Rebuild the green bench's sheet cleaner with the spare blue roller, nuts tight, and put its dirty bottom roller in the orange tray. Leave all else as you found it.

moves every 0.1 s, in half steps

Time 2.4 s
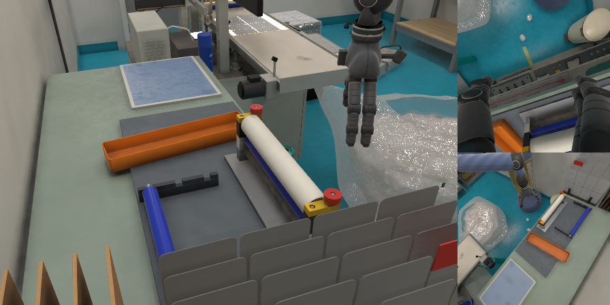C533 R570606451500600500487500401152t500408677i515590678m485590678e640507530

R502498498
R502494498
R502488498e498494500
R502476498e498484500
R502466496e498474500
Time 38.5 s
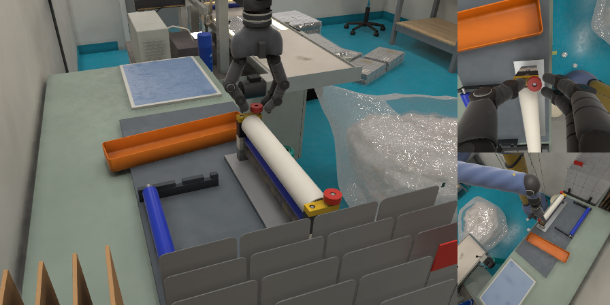C533 R515601460500600500600500509030t500473676i515526678m485526678e588488533

R504496500500598500500
R504496500500600500500
R502496500500598500500
R504496498500598500500
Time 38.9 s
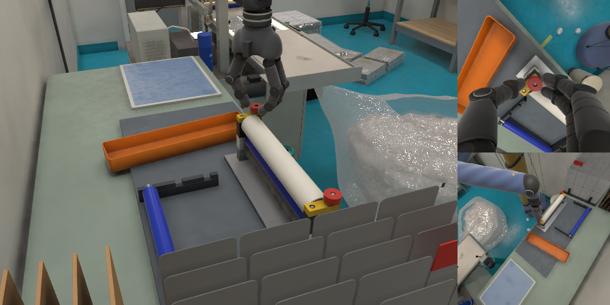C533 R515601460500600500580500440030t500473676i515526678m485526678e589488533

R506498499500598500500e498498500
R504496498500598500500
R504496500500600500500
R504498500500600500500
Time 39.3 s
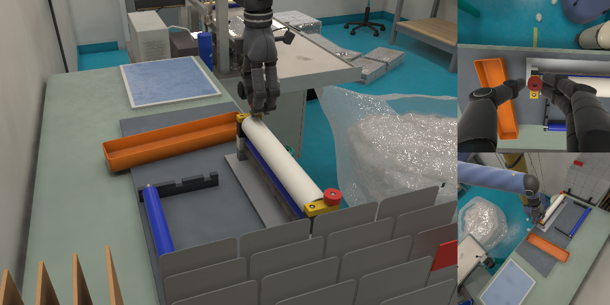C533 R516601460500600500520500402030t500473676i515526678m485526678e589488533

R504496498500598500500
R504496498500596500500
R504496498500594500500
R504496498500594500500
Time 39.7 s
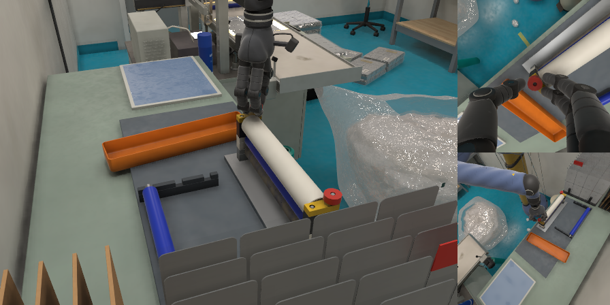C533 R516601460500600500460500408030t500473676i515526678m485526678e589488533

R504496496500596500500e498498500
R504498496500594500500
R502496496500594500500
R504496498500596500500
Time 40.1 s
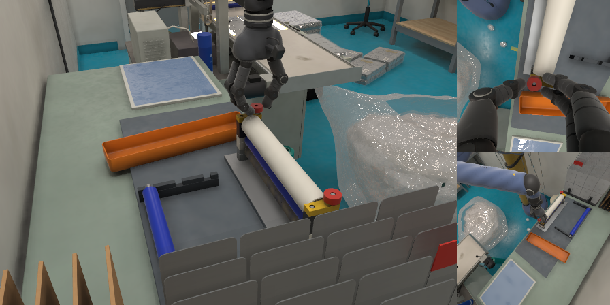C533 R516601460500600500410500456030t500473676i515526678m485526678e589488533

R504496498500596500500
R502496498498596502500
R502496498500586502500
R504498498500570500500
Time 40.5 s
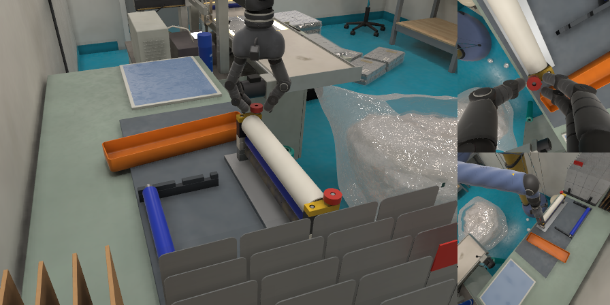C533 R516601460499600500403499523030t500473676i515526678m485526678e589488533

R502496496500542500500
R502496498500516500500
hold
hold
hold
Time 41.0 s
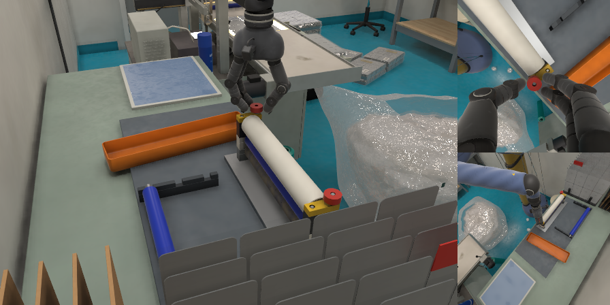C533 R516601460500600500409500541030t500473676i515526678m485526678e589488533

hold
R502496498500498500500t500504500i500495500m500494500
R502496498498496500500m500491500
R504496498498494500500t500504500m500496500
R504496500500492500500t500499500i500495500m500496500
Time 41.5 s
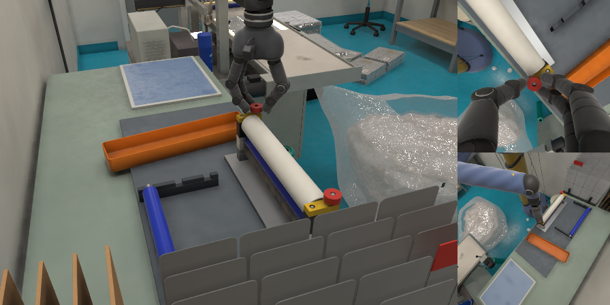C533 R516601459500600499408500539022t500476677i515522678m485520678e589488534

R504496500500488500500m500501500
R502496498500480502500t500503500i500499500m500499500
R504496498500462502500t500508498i500497498m500496499e500494502
R504496500502442500500i500496498
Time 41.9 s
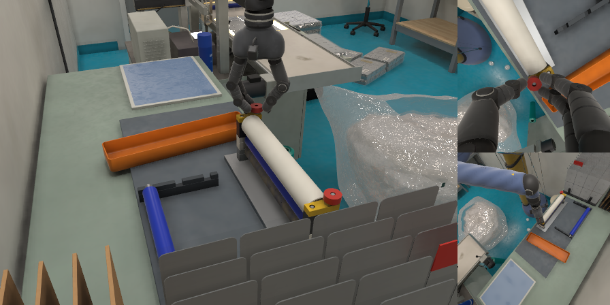C533 R516601460499600499404500527021t500476677i515520678m485519678e589488534

R502496500502424500500t500505498
R502498500500410500500t500506498i500496499
R502496500500404500500i500495498m500496498
R502496500500402502500t500508497i500494498m500495498
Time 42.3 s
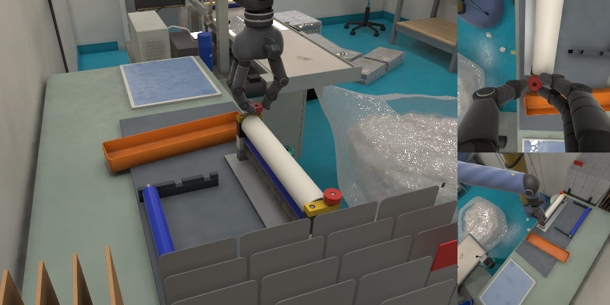C533 R516601460500600500408500461018t500478676i515519677m485518678e589488534

R502496500500404502500t500509497i500493498m500494498
R502496500500404500500t500510496m500494498
R502496500500404500500m500493498
R502496498500404502500t500510497i500492498m500492498
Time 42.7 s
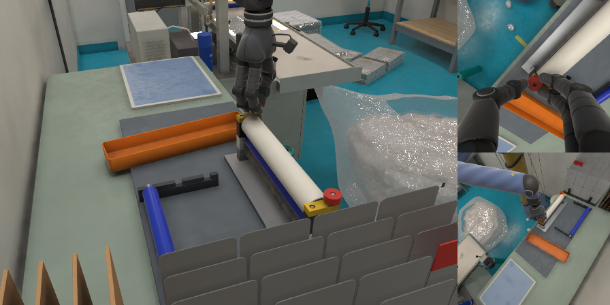C533 R516601460500600499448499415017t500479676i515519677m485518677e589488534

R502496498502402502500e494496497
R502496498502402502500
R502496498500404500500
R502496498500404500500
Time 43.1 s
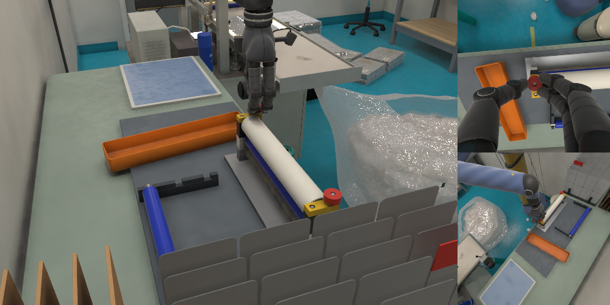C533 R516600460500600499526499403017t500479676i515519678m485518678e589487534

R502496498502404500500
R502496498502402502500
R504496498500404502500
R504496498500404500500
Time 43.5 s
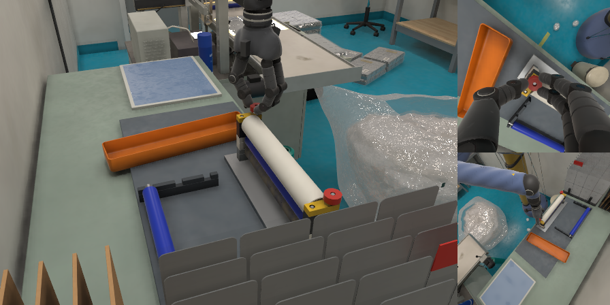C533 R515600460500600500582500443017t500479676i515518678m485518678e589487533

R502496500500404500500
R502496498500402502500
R504496498500402502500
R504496500502402502500e496494500
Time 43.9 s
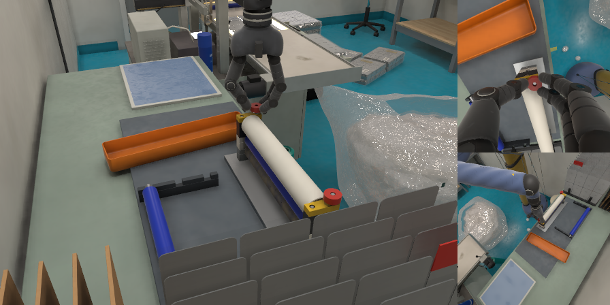C533 R515600460500600499599500512017t500479676i515518678m485518678e589488533

R504496500502404502500
R504496498500400500500
R504496500500402500500
R504496500500404502500
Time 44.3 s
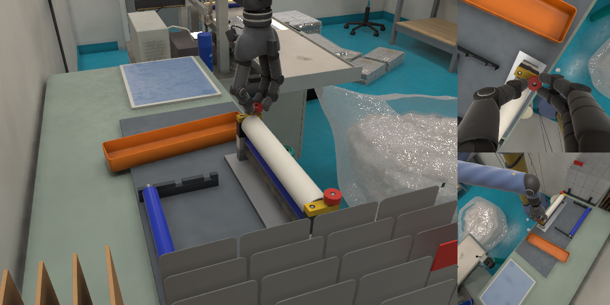C533 R516600459500600500573500568017t500478676i515518678m485517678e589487533

R504496500500404502500
R504496500500402500500
R504496500502404500500
R504496500500404502500
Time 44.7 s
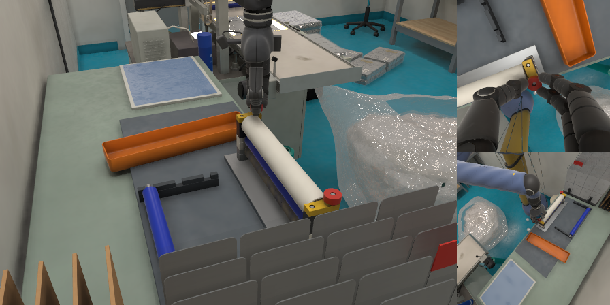C533 R516600459500600500502500600017t500478677i515518678m485517678e589487533

R504496500500408502500
R504496500500418502500
R502496500500438500500
R502496500500468500500t500511496i500494498m500493497
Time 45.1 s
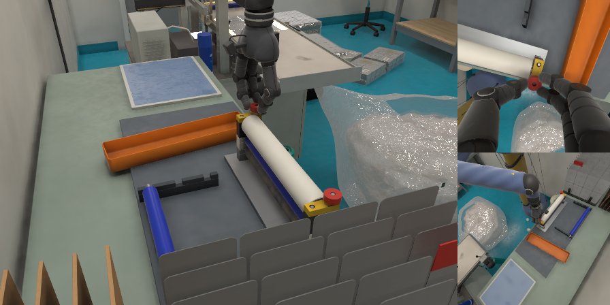C533 R516600459500600499450500587017t500478677i515518678m485517678e589487533

R502496498500490500500
hold
hold
R502498500500502500500t500507497i500496499m500495498
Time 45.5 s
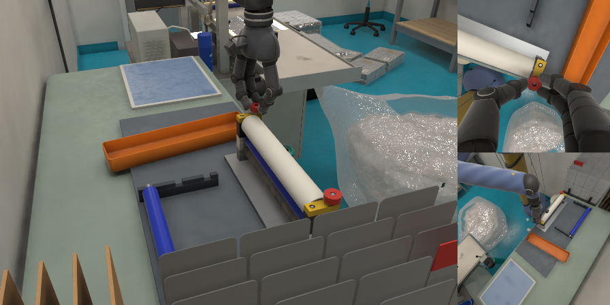C533 R516600459500600499443501582017t500478677i515518678m485517678e589487533

R504498498500504500500t500502500i500499500m500499500
R504498498502508500500t500499500i500501500m500501500
R502498498502512500500t500498500i500502500m500502500
R502498498500528500500t500497500i500504500m500503500
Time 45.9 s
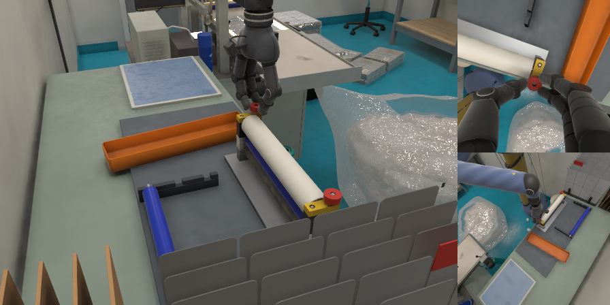C533 R516600459500600500446500584019t500477677i515519678m485518678e588488533

R502498500500550500500t500495500i500506500m500507500e500494502
R504496500500574500500i500506500m500507500
R502494498500590500500t500499500m500505500
R502498498500596500500m500502500
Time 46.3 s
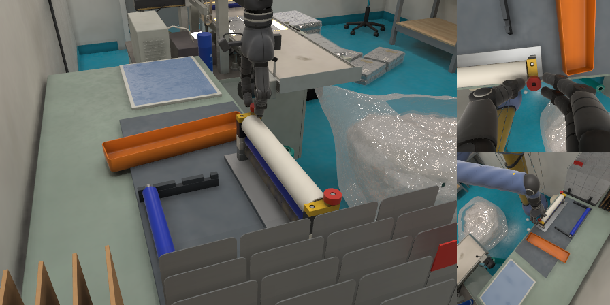C533 R516600460500600500494500600031t500472677i515525678m485526678e589487533

R500496498500598500500
R502496498500598500500
R502498500500598500500
R502496500500598500500
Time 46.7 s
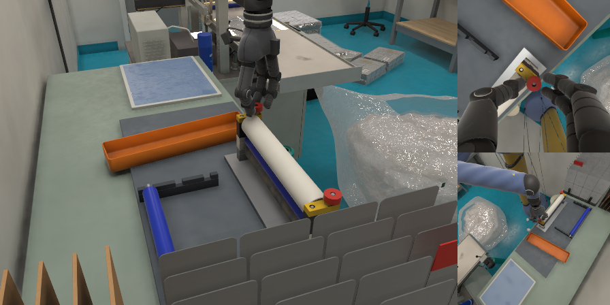C533 R516601459500600500555500584031t500473677i515526678m485526678e589487533

R502494500500598500500
R504496500500598500500
R504498500500598500500
R502496498500598500500e498498500
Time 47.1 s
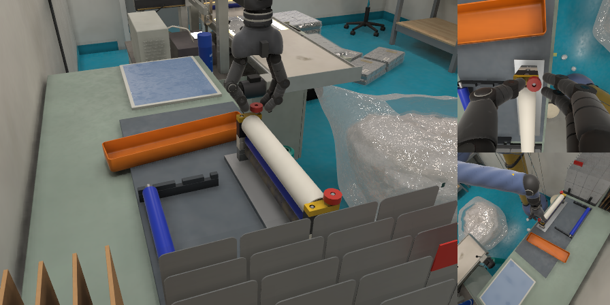C533 R515600460500600500596500527031t500473677i515526678m485526678e589488533

R502498498500600500500
R502496498500598500500
R504496500500598498500
R504496500500598500500
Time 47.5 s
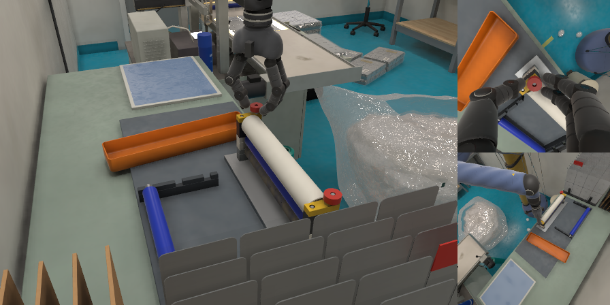C533 R515601460500600500585500447031t500473677i515526678m485526678e589488533

R504496500500598500500
R506496501500598500500
R506498499500598500500
R504496498498600500500e496496500
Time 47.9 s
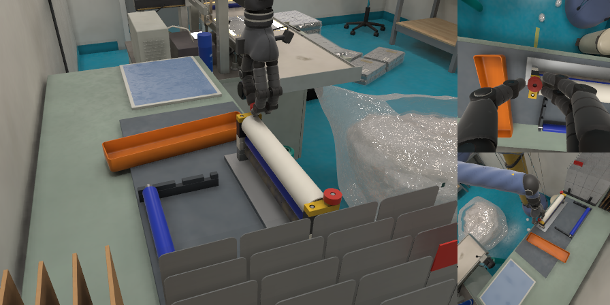C533 R516601460499600500529500404031t500473677i515526678m485526678e589488534

R502496498498598500500
R502496498500598500500
R506498499500598498500
R504496498500598500500
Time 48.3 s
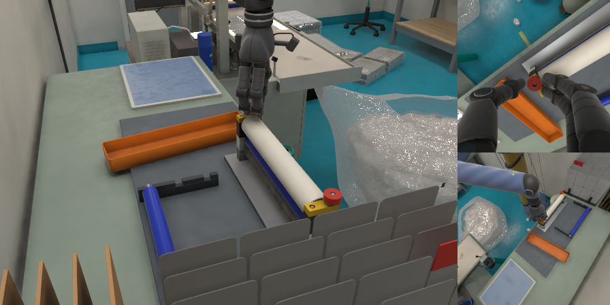C533 R516601460500600500466500406031t500473677i515526678m485526678e589487534

R504496498500598500500
R504496496500598500500
R504496496498598500500
R504498498498598500500
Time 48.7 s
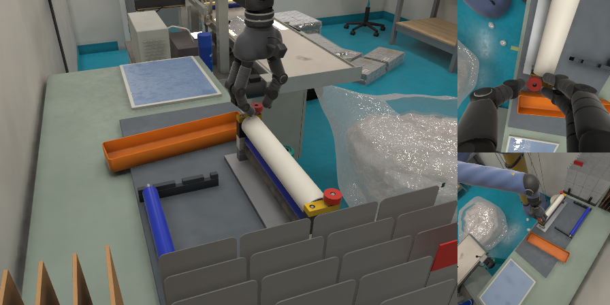C533 R516601460500600500408500461031t500473677i515526678m485526678e589488534

R502496498500598500500
R502496498500594500500
R504496498500582500500e496494500
R502496498500564500500
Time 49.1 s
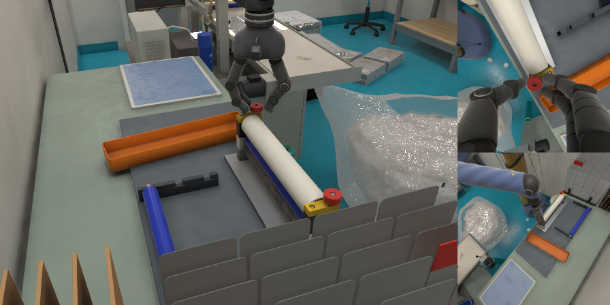C533 R516601460500600500404500526031t500473677i515526678m485526678e589488534

R502496496500536500500
R504498498
hold
hold
hold
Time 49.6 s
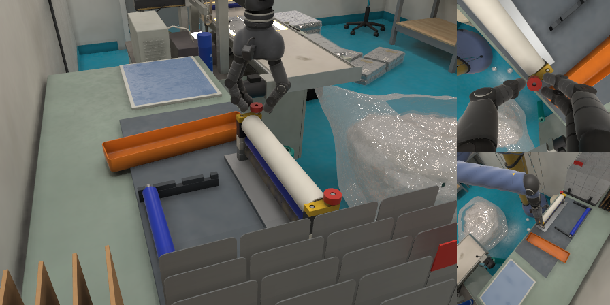C533 R516601460500600500409500541031t500473677i515526678m485526678e589487533

R502496498500496500500t500502500i500499500m500499500
R502496498500494500500t500506500i500495500m500495500
R502496500500494500500
R502498500500494500500t500502500i500495500m500495500
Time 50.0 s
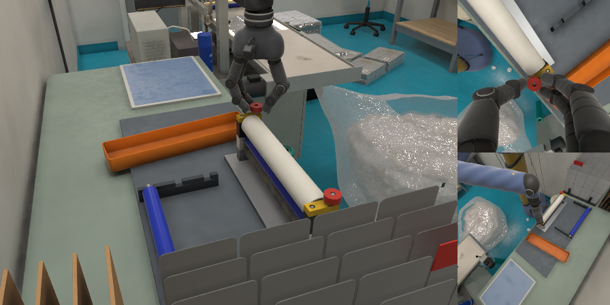C533 R516600460500600500407500538023t500476677i515522678m485522678e589487533

R502498500500490500500t500500499i500495500m500495500
R502496498500480500500i500495500m500495500
R504496500500462500500t500505498i500499499m500499499
R504496500500442500500t500510497i500497498m500498498
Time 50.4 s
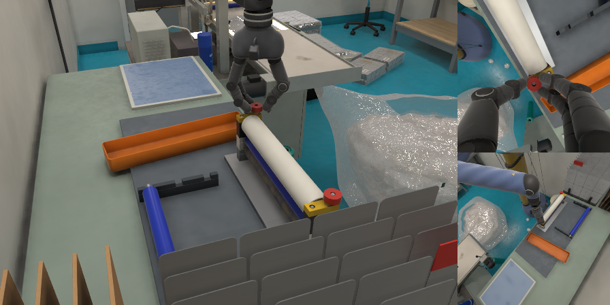C533 R516601460500600500402500518020t500477676i515520678m485518677e589487533

R504496500500422502500t500514496i500494497m500495497
R502496500500410502500i500493497m500494498
R502496500500404502500
R500496500500402500500
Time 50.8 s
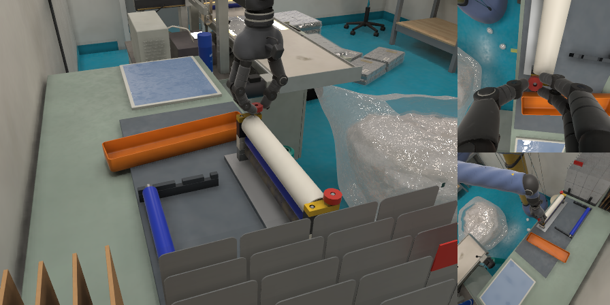C533 R516601460500600499412500453017t500479676i515520677m485518677e589487534

R500496500500404500500i500492498m500493498
R500496498500404502500
R500496498500404502500
R502496498502402502500
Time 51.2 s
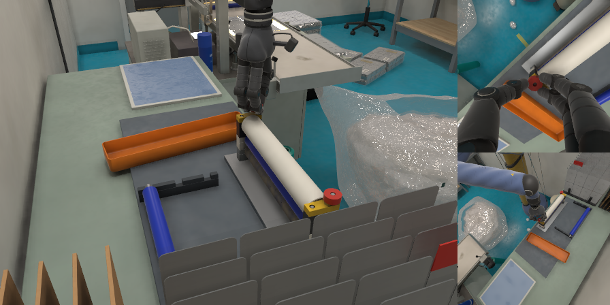C533 R516600460500600499455499411017t500479676i515519678m485518677e589488534

R502496498502402502500
R502496498500404500500
R502496498500402500500e494496497
R502496498500404500500
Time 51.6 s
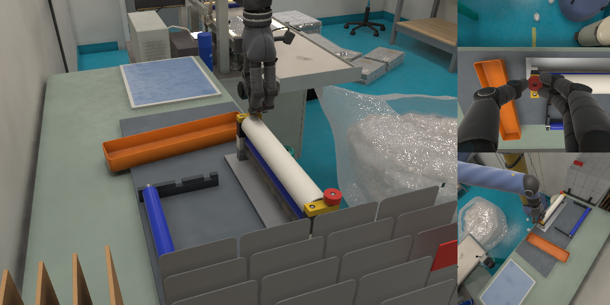C533 R515600460500600500534500406017t500479676i515519678m485518677e589488533

R502496498500402502500
R502496498500404502500
R504496498500404502500
R504496498502404500500
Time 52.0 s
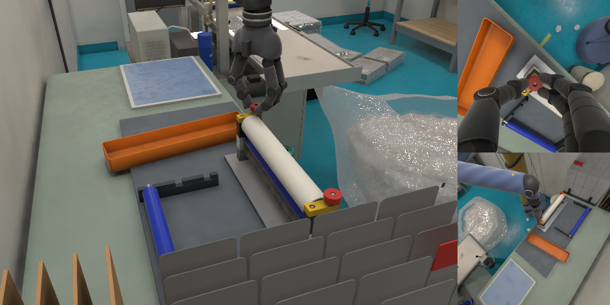C533 R515600460500600499587500451017t500479676i515519678m485518677e589487533

R504496498502404500500
R504496498500404502500
R504496498500404502500
R504496500500402500500
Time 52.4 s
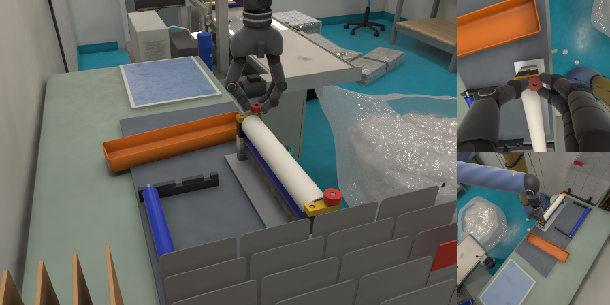C533 R515600459500600500598500520017t500479676i515519678m485518677e589488533

R504496498500404500500e496494500
R504496500500402502500
R504496500500400502500
R504496500500402502500
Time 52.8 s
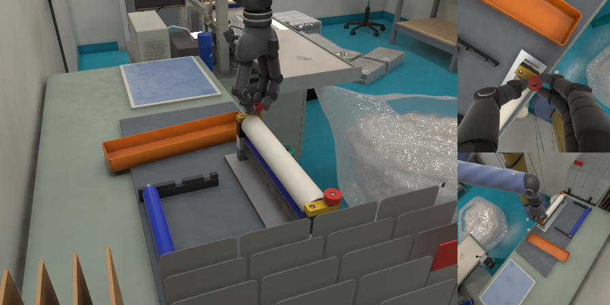C533 R515600459500600499567501574017t500479676i515519678m485518677e589487533

R504496500500404500500
R504496500502402500500
R504496500502404502500
R504496500500404502500
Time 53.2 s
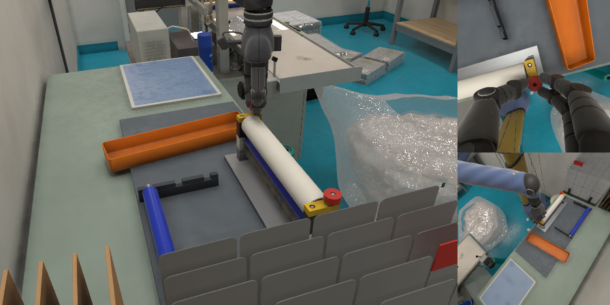C533 R516600459500600500502500600017t500479676i515519678m485518677e589487533

R504496500500408500500
R502496500500420500500
R502496500500438500500
R502490500500466502500
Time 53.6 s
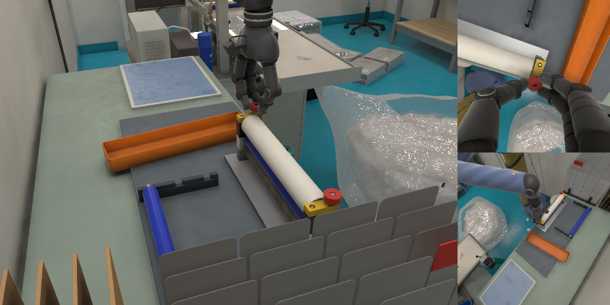C533 R516600459500600500446501584017t500479676i515519678m485518677e589487533

R502488500
hold
hold
hold
R502476502500504500500
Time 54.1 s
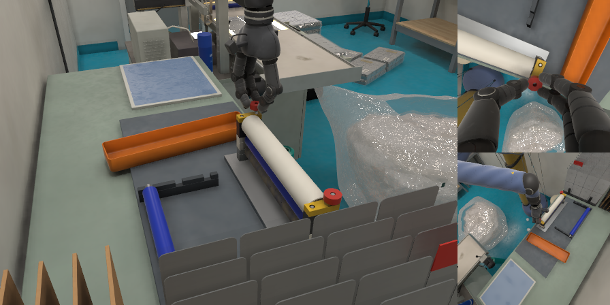C533 R516599459500600499442500582017t500479676i515519678m485518677e589487534

R499460510500508500500
R492468535500526500500
R486494559500544500500
R480520578500558500500
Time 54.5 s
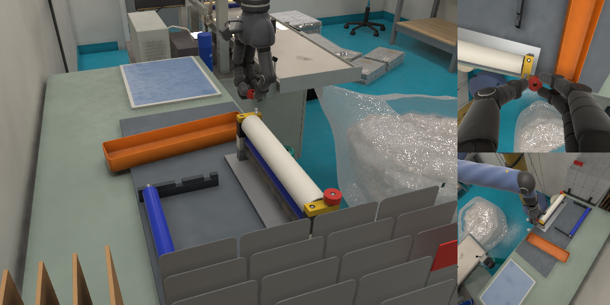C533 R514595467500600499458501591017t500479676i515519678m485518677e593485536

R477540586500566500500
R475550588500570500500
R475554586502568500500
R477554586502568500500
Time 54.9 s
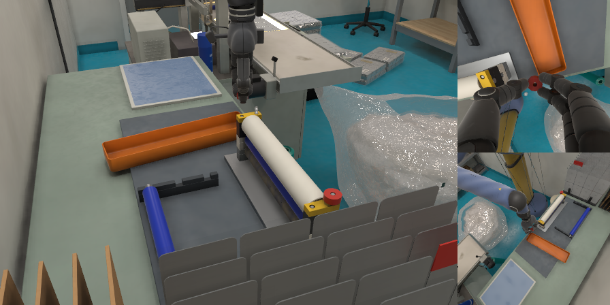C533 R509604483500600499500501600017t500479676i515519678m485518677e595486538

R479554586502568502500
R479556588502568502500
R477556586500566502500
R477560582500562502500
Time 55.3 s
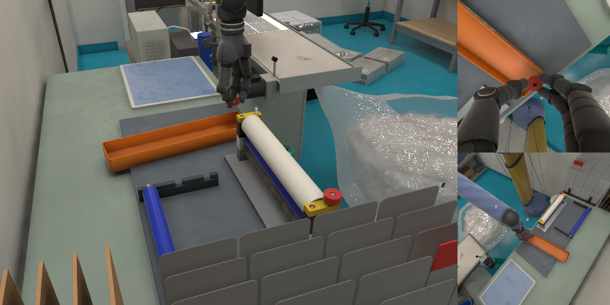C533 R502618504501600499553500585017t500479676i515519678m485518677e595487538

R480562576502558502500e477516486
R486560555502544502500e472516481
R491552529502526502500
R499538512
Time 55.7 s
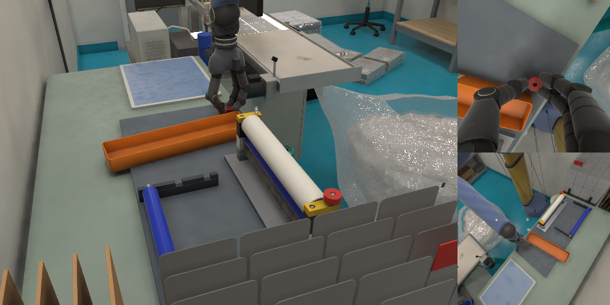C533 R499630516501600499577500564017t500479676i515519678m485518677e591490535

R504522502
R504506498500500502500
hold
hold
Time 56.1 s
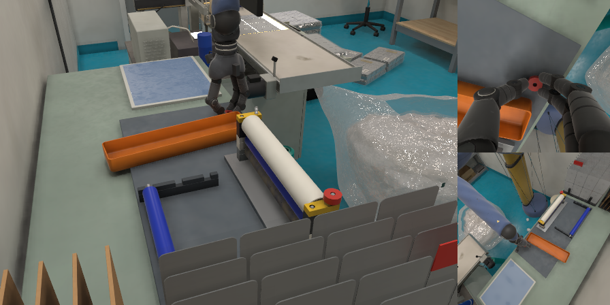C533 R499634517500600499578500562017t500479676i515519678m485518677e591491535

R502502498t500507498i500494498m500495499
R502504496t500502499i500498499m500498499
Rt500499500i500501500m500501500
Rt500498500i500502500m500502500
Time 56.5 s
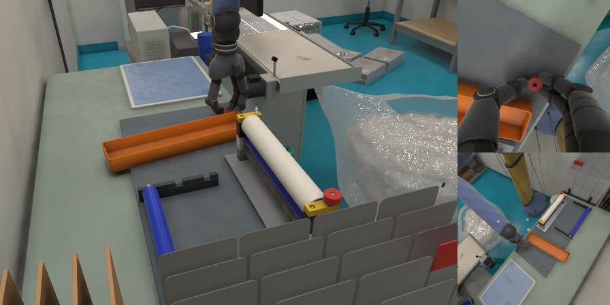C533 R498634517500600499578500562018t500479676i515519677m485519677e591491534

Rt500497500i500503500m500503500
Rt500495500i500504500m500504500
Rt500488501i500512501m500511501
R504496498t500486501i500514501m500513501
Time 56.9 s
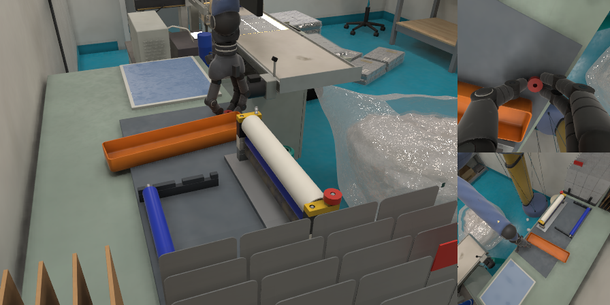C533 R498635517500600499578501562026t500475676i515523677m485523677e591491534

R504474498t500486501i500514501m500513501
R504446496500502500500t500494501i500510501m500510501
R507416487500508500500t500501500i500501500m500501500
R511396471500518500500t500504500i500496500m500497500
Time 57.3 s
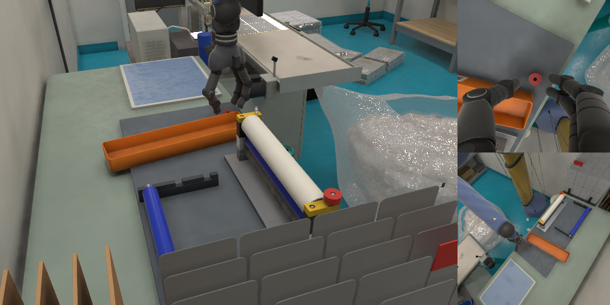C533 R499625516500600499580501560050t500463677i515536678m485536678e594488537

R519398450500534498500m500496500
R523410430500546498500t500502500
R527428412498558498500
R530440405498564498500
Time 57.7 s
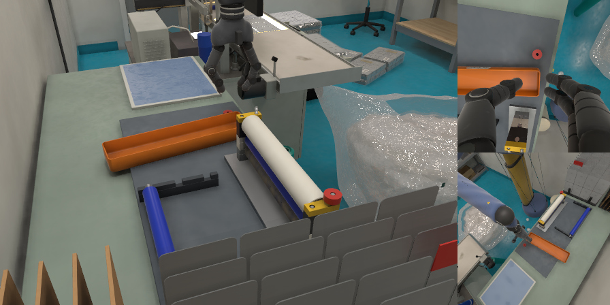C533 R502608505499600500593501538043t500467677i515532678m485532678e599484540

R535452397498568498500
R537460395500570498500
R535466393500572496500
R535472395498570496500
